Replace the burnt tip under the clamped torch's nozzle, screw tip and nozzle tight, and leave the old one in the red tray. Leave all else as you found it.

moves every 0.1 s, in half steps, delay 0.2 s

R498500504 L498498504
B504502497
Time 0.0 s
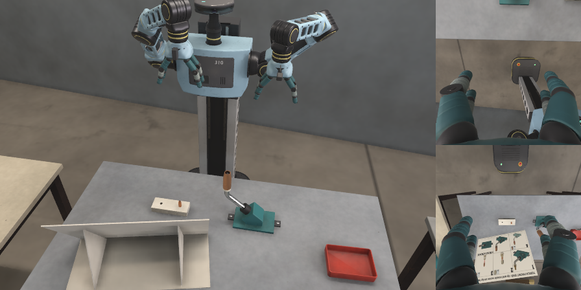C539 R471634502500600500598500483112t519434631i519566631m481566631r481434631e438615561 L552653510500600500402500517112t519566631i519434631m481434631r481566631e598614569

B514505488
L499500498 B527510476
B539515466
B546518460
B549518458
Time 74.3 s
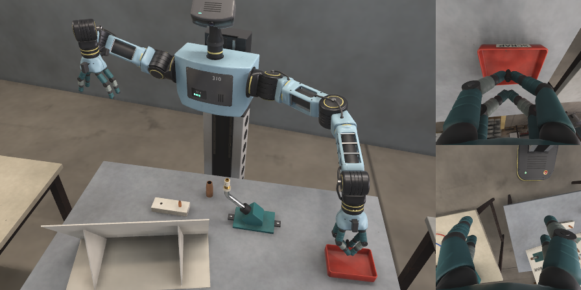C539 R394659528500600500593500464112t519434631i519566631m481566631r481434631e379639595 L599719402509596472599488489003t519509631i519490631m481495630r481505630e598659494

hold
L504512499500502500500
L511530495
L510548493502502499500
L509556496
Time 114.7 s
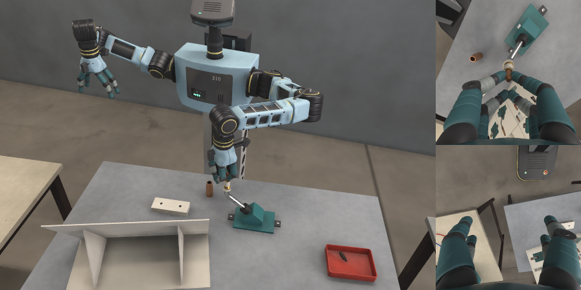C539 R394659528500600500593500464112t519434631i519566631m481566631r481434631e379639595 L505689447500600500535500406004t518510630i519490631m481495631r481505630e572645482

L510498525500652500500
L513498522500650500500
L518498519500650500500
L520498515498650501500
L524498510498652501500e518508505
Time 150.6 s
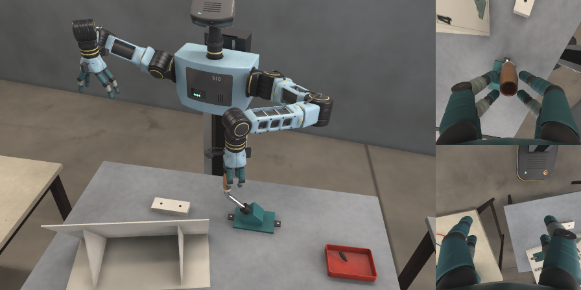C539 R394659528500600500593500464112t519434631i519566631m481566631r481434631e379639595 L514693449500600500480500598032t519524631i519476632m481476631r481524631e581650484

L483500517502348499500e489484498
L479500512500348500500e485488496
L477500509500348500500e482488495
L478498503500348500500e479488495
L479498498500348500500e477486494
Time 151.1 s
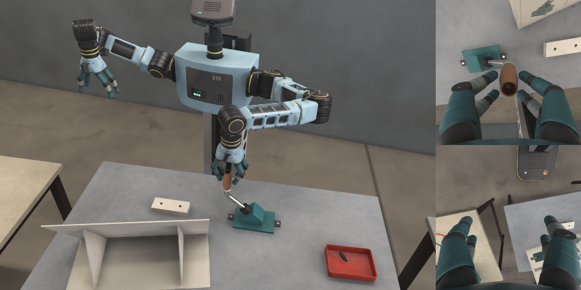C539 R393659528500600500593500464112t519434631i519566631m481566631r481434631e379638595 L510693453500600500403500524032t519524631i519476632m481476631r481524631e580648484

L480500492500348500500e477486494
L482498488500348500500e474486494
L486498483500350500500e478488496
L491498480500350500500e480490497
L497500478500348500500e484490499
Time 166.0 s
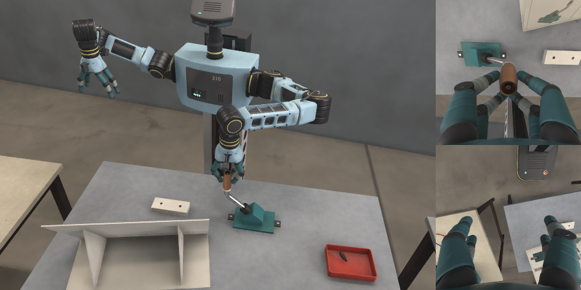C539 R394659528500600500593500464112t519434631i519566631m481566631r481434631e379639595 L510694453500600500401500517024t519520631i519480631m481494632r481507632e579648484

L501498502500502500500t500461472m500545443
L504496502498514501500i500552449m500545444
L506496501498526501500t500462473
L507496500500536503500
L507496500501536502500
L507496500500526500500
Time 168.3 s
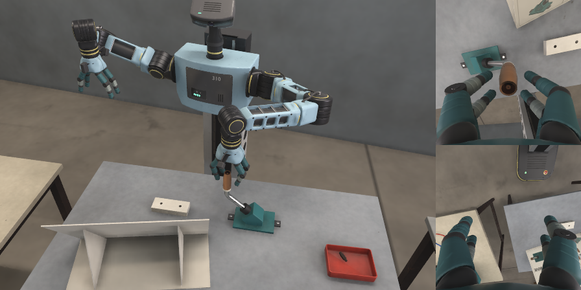C539 R393659528500600500593500464112t519434631i519566631m481566631r481434631e379639595 L511694452500600500408500539048t519532631i519467631m481470631r481530631e580649484

L502428503
L505412507t500506500i500494500m500494500r500506500e489464505
L514408530t500518500i500482500m500482500r500518500
L525414556t500529500i500471500m500471500r500529500
L538432586t500528501i500470500m500470500r500530500
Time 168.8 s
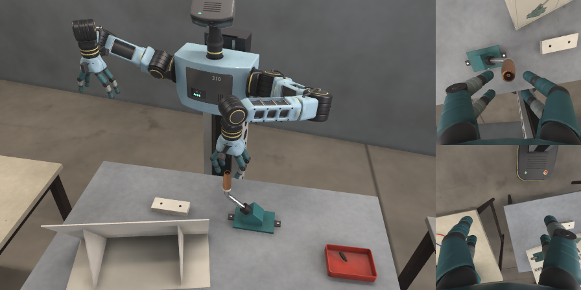C539 R394659528500600500593500464112t519434631i519566631m481566631r481434631e379639595 L511684453500600500408500539047t518532631i519468631m481468631r481531631e579645484

L545452598t500519500
L542468588m500489499r500511499
L533480567
L520488539
hold
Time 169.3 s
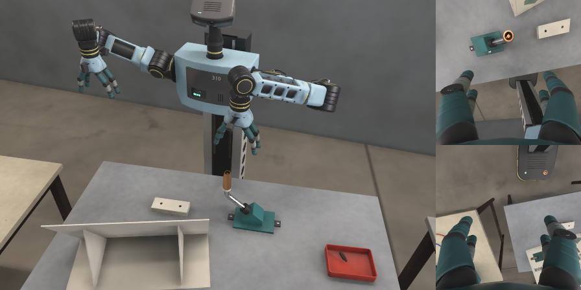C539 R394659529500600500593500464112t519434631i519566631m481566631r481434631e379639595 L518670468499600499408500540112t518565632i519435631m481435632r481565632e587641490

hold
hold
hold
hold
hold
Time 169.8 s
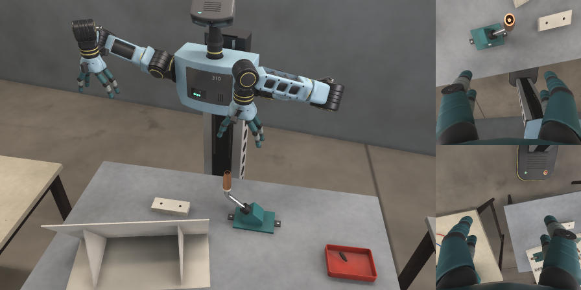C539 R393659528500600500593500464112t519434631i519566631m481566631r481434631e379638595 L520669473500600500408500539112t518566631i519434631m481434631r481566631e589641491

L502502503
hold
hold
hold
hold
hold
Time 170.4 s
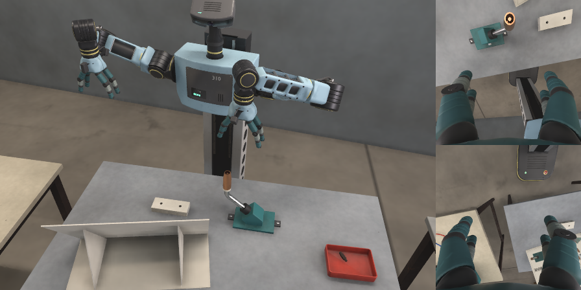C539 R394659528500600500593500464112t519434631i519566631m481566631r481434631e379639595 L520669473500600500408500539112t518566631i519434631m481434631r481566631e589642491

hold
hold
hold
hold
hold
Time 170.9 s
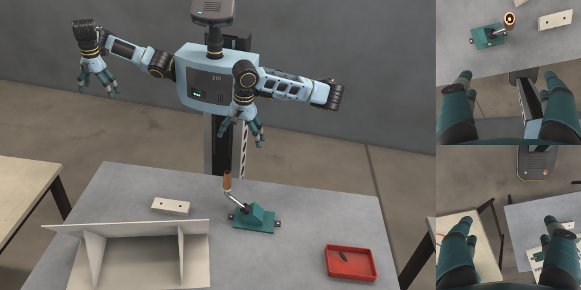C539 R394659528500600500593500464112t519434631i519566631m481566631r481434631e379639595 L520669473500600500408500539112t518566631i519434631m481434631r481566631e589642491

done
